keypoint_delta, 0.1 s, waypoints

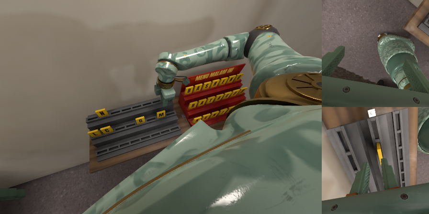R 14 467 346, -5 100 -2, 32 0 -95, 23. L -428 393 -55, 0 100 0, 79 0 62, 110. Base. Head -38 56. Camera 1463, 0 83 56, 100 0 0

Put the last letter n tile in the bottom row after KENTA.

R455495498485499493484498492 L500499500500500500500500500 B500500500
